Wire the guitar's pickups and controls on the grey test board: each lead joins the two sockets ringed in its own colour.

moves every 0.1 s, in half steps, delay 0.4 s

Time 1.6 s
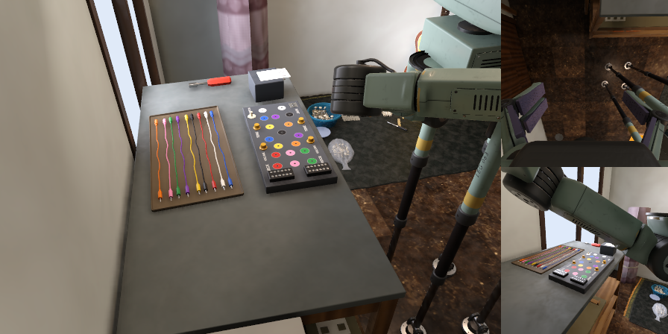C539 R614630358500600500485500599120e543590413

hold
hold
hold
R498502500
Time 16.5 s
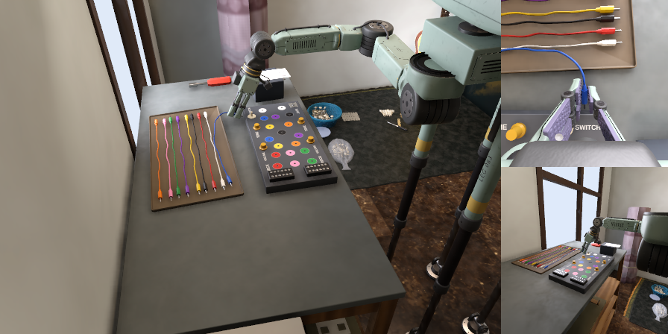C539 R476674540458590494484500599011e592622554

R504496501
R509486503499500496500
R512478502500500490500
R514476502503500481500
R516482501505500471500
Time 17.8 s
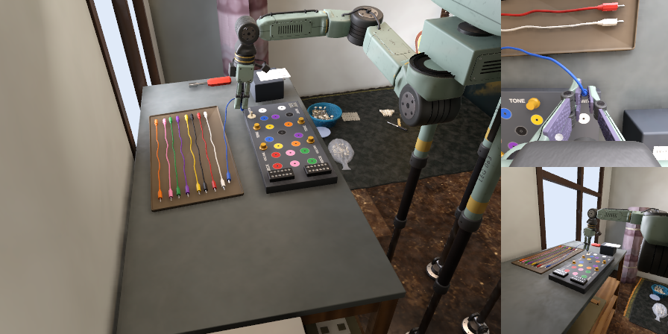C539 R482665541486599497484500599011e581610550

R561524464496500503500e562508508
R529534481e529514505
R509526492
hold
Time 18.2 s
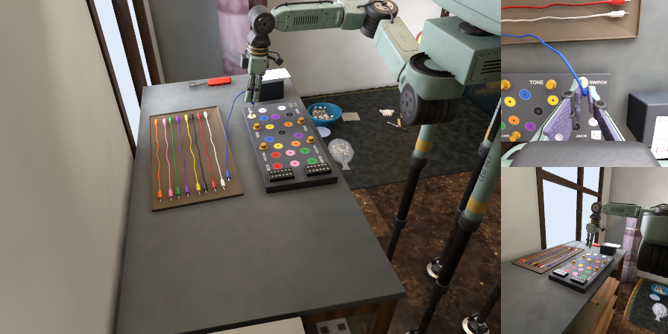C539 R496658533483598498484499599010e595605551

hold
hold
hold
R502502502500500510500
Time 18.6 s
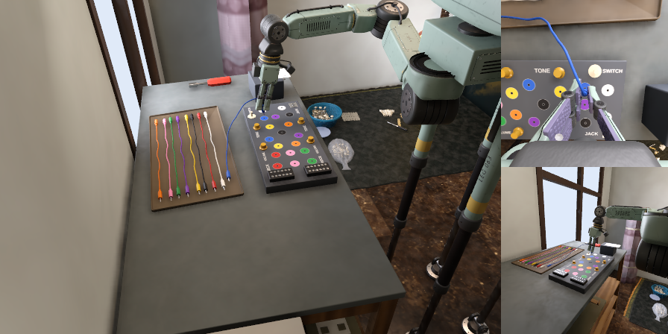C539 R500663531483598497484500599010e599607552

R507504503497500519500
R509506503495500521500
R507508503495500521500
R504512501
R502516502499500504500
R500518500
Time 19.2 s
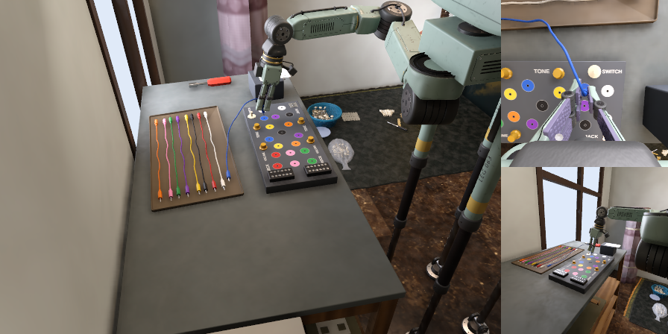C539 R501663531474597495484500599010e606611553

R500516500
R500518500e500500500
R500522502
R500522502
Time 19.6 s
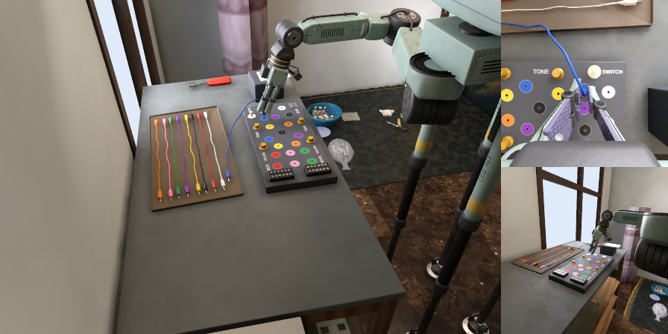C539 R502666531467594494484501599010e610615553

R500526502
hold
R500518502
hold
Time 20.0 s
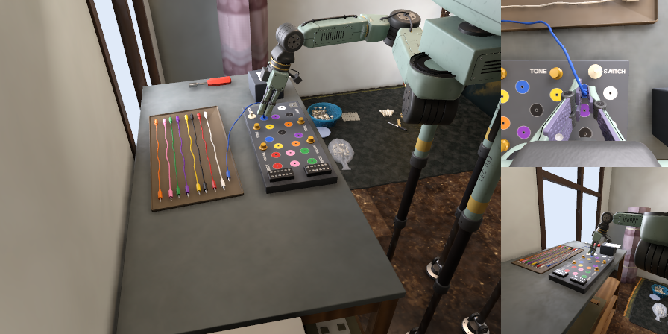C539 R502668531466594494484501599010e611615553

hold
R500516502500500498510
R500512502500500498505
R498500500
R498490498
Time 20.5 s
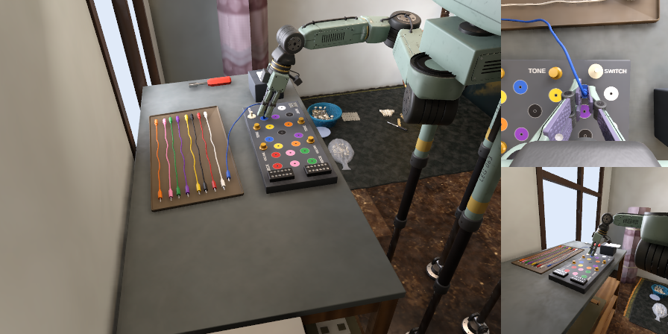C539 R502669531466594494484501599010e611616553

R500474498
R500454500
R498426498500502500500e495458493
R494410491500506498500e488444490
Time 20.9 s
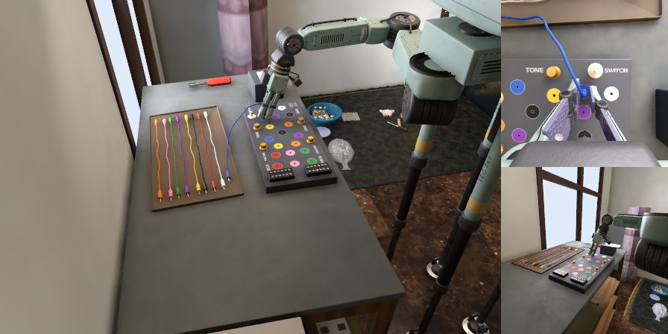C539 R502670531467594493484501599015e611616554

R487422472501518496500e471436486
R476446449501534492500
R461474419500552488500e412448484
R449492399500568486500e374472482
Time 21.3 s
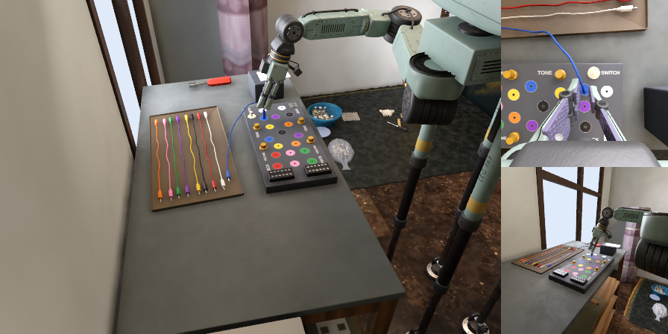C539 R501656531467594494486501599015e610609552

R443500386495578485500e350492474
R442500380494582485500e341498459
R442502380492584485500e348488439
R443510384490584485500e369480428
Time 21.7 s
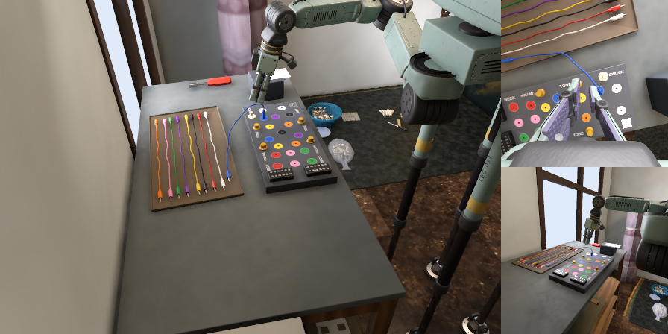C539 R494649515474597505521501598015e592598549

R446532389486586488500e385494429
R450554401484584490500e407512440
R461566423485572494500
R470568440488560498500
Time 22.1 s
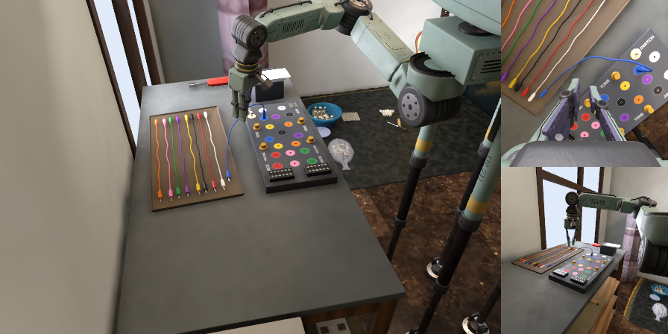C539 R483649493489599510567500574015e568597541

R484558466492538499500
R493546483494518501500
R497526494496506503500
hold
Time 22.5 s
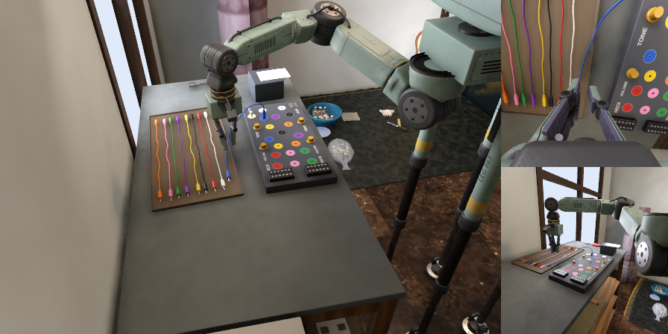C539 R473662473500600503598499522015e545600526

R500500502500500500500
hold
hold
hold
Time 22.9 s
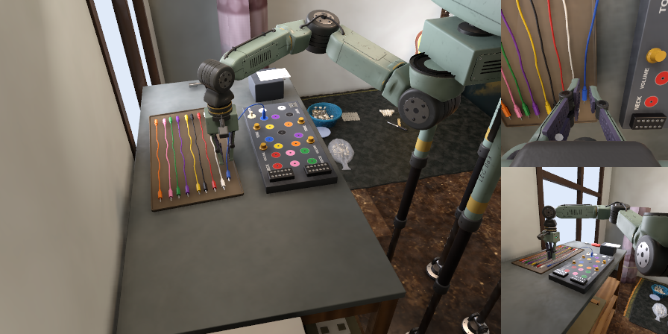C539 R472668470500600500599500513015e543604526

R502512489
R505524479500502500500e493504495
R504530477e491506493
R503526483498502500500e493508497
R502524489
R501522496
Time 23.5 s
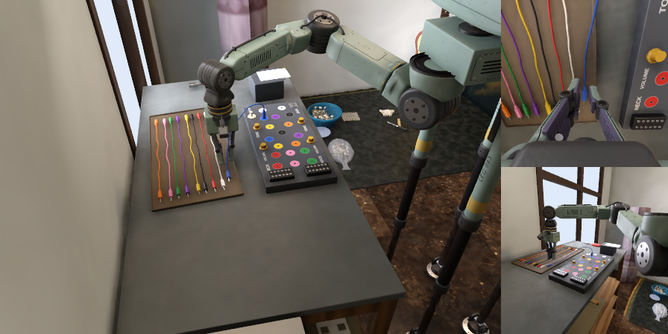C539 R472669470500600500599500513015e543604526

R502512500500490502500
R504506501500480502500
R504508501500484500500
R502514500
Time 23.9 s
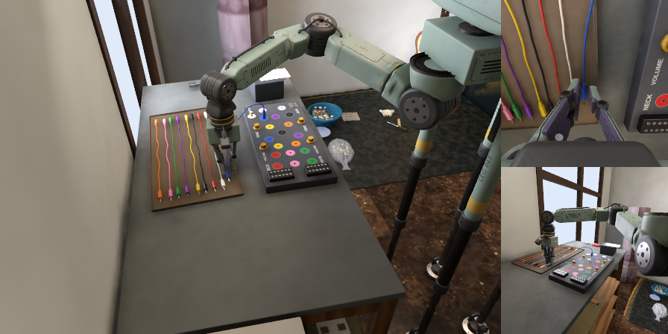C539 R473675466500600500599500512015e541606525

hold
R498504500
R498504500500500500495
hold
